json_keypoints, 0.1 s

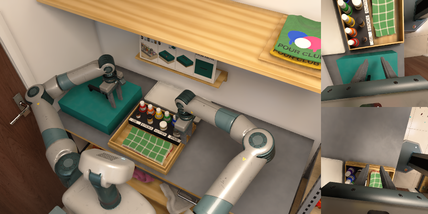R 537 44 166, 0 0 -100, -99 -12 0, 40. L 520 463 159, 0 0 -100, -99 -12 0, 48. Base. Camera -155 -443 1404, 48 43 -77, 61 -79 -7
{"right": {"points": [536.2, 43.9, 285.7, 566.6, 48.1, 165.8, 506.8, 40.8, 165.5]}, "left": {"points": [519.8, 463.9, 278.8, 486.4, 459.3, 158.7, 554.2, 467.5, 158.9]}, "base": [0.0, 0.0, 0.000]}

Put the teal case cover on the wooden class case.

{"right": {"points": [542.5, 7.9, 291.6, 572.5, 11.6, 171.7, 512.8, 4.4, 171.6]}, "left": {"points": [527.1, 512.8, 278.3, 494.0, 509.3, 158.1, 561.8, 516.9, 158.6]}}
